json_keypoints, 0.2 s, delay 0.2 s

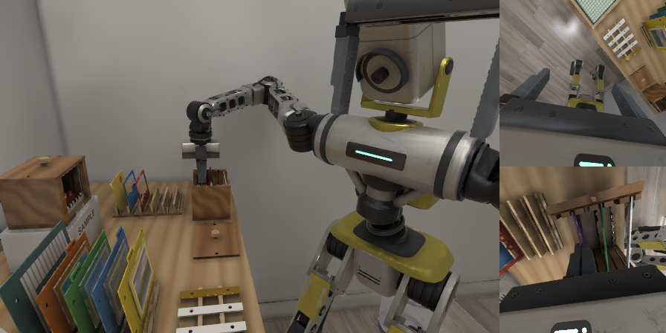R 202 -482 108, -1 0 -100, -84 55 1, 1. L 382 130 415, 0 0 -100, 0 -100 0, 110. Base. Camera 656 228 448, -64 -69 -33, -74 67 4
{"right": {"points": [203.0, -482.1, 227.9, 211.1, -487.5, 107.8, 193.6, -475.9, 108.0]}, "left": {"points": [382.2, 129.7, 535.3, 382.4, 64.7, 415.4, 382.3, 194.7, 415.3]}, "base": [0.0, 0.0, 0.000]}

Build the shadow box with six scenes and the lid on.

{"right": {"points": [203.1, -482.1, 227.9, 213.0, -488.7, 107.8, 191.7, -474.7, 108.0]}, "left": {"points": [382.2, 129.7, 535.5, 382.4, 64.7, 415.5, 382.3, 194.7, 415.4]}, "base": [-0.2, 0.1, 0.000]}
